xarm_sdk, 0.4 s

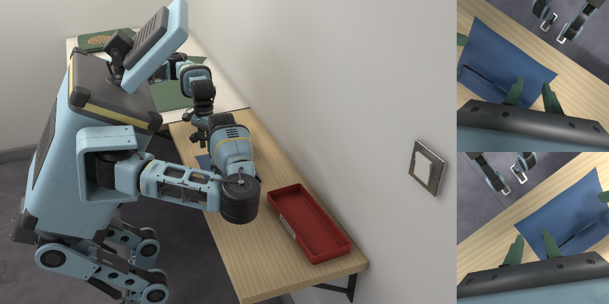R 378 -94 59, -5 19 -98, 35 92 16, 37. L 382 83 58, -5 -20 -98, -36 92 -17, 38. Base. Camera 119 -1259 936, 21 81 -55, 96 -28 -5
right.set_servo_cartesian([378.2, -94.5, 59.2, 170.6, -6.7, 160.4])
right.set_gripper_position(290)
left.set_servo_cartesian([382.1, 83.2, 58.0, -170.3, -6.6, -159.8])
left.set_gripper_position(296)
base.move(0.0, 0.0, 0.0)

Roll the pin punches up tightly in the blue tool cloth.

right.set_servo_cartesian([343.6, -93.4, 54.8, 177.0, -1.8, 173.9])
left.set_servo_cartesian([347.4, 81.5, 53.5, -176.8, -1.5, -173.1])
base.move(0.2, 0.0, 0.0)
